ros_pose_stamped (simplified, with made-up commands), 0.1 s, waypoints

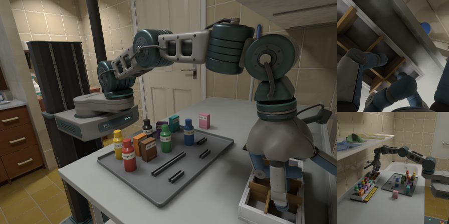R 797 -34 46, 16 3 -99, 7 -100 -2, 33, tips 0 -27 157, 126 0 136, 0 26 158, 24 0 99. Base. Camera 808 -384 315, -60 74 -30, 79 61 -6
pose: {position: {x: 0.7974, y: -0.0341, z: 0.0464}, orientation: {x: -0.996, y: -0.032, z: -0.081, w: 0.013}}
gripper: {position: 0.0333}
thumb: {thumb_x: 0.0000, thumb_y: -0.0267, thumb_z: 0.1574}
index: {index_x: 0.1263, index_y: 0.0000, index_z: 0.1355}
middle: {middle_x: 0.0000, middle_y: 0.0256, middle_z: 0.1576}
ring: {ring_x: 0.0236, ring_y: 0.0000, ring_z: 0.0987}
base: {forward: 0.0000, left: 0.0000, turn_left: 0.000}

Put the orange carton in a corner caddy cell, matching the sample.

pose: {position: {x: 0.7974, y: -0.0341, z: 0.0664}, orientation: {x: -0.996, y: -0.032, z: -0.081, w: 0.013}}
thumb: {thumb_x: 0.0000, thumb_y: -0.0265, thumb_z: 0.1574}
index: {index_x: 0.1272, index_y: 0.0000, index_z: 0.1351}
middle: {middle_x: 0.0000, middle_y: 0.0263, middle_z: 0.1577}
ring: {ring_x: 0.0235, ring_y: 0.0000, ring_z: 0.0987}
base: {forward: 0.0004, left: 0.0000, turn_left: -0.001}
